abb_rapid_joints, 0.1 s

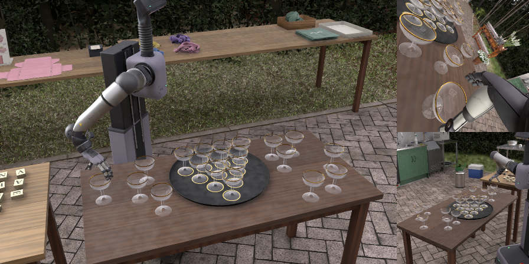R joints 128 53 -84 101 -85 81 32, 106 -555 140, 0 0 -100, 99 -14 0, 81, tips 12 -19 98, 18 98 99, 4 99 100, -11 100 97. Torso joints 773. Base. Camera 1033 -1608 1055, -36 80 -48, 92 40 -3
MoveAbsJ [128.4,52.8,-84.4,101.1,-85.3,80.8,31.6], vmax, fine, tool0;
g_MoveTo 80.6;
Set_thumb [11.9,-19.5,98.5];
Set_index [17.9,98.5,98.9];
Set_middle [3.8,99.1,99.8];
Set_ring [-10.8,99.7,96.6];
Set_torso [773.2];
Set_base [0.0,0.0,0.0];

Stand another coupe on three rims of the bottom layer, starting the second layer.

MoveAbsJ [127.7,55.6,-80.5,99.7,-84.3,77.7,30.0], vmax, fine, tool0;
Set_thumb [12.6,-21.7,97.8];
Set_index [17.8,99.3,98.3];
Set_middle [3.8,99.9,99.2];
Set_ring [-10.8,100.5,96.1];
